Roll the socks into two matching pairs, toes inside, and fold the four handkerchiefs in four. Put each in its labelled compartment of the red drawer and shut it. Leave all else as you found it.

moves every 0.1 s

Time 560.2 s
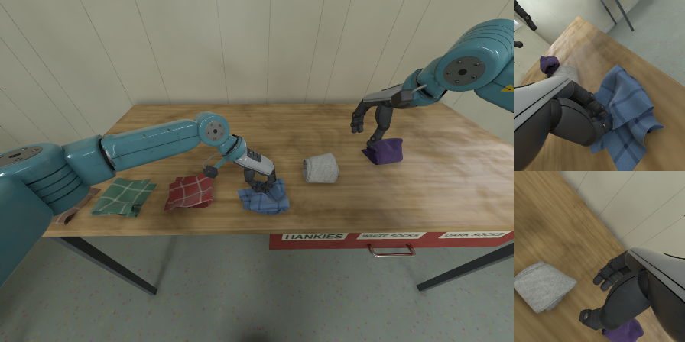C545 R565566350500600500483500599044t515517624i521576625m504577625e617534272 L499602337501600500400501494000t517456622i523442625m504443625e415552299 E500545

L501488501t504471484e500490502
L502482501
L503480502m501512494
L503479503500498500500
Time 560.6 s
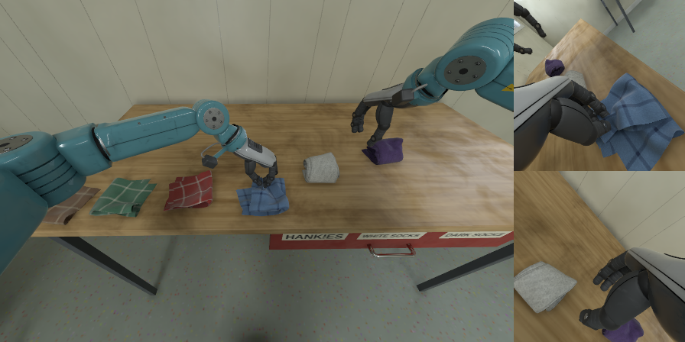C545 R565566350500600500483500599044t515517624i521576625m504577625e617534272 L500595337501600500400501494000t517455622i524442625m504442625e415547300 E500545

L504479504500496500500
L505479505500493500500
L506481506500492500500
L507483506500492500500
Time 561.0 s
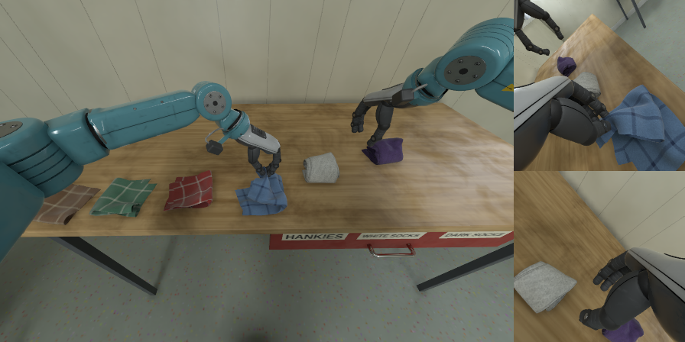C545 R565566350500600500483500599044t515517624i521576625m504577625e617534272 L502586339501600500401501484000t517455622i524442625m505442625e417543301 E500545

L507484507500492500500
L507487507500493501500
L506490507500494500500
L504494505500496500500
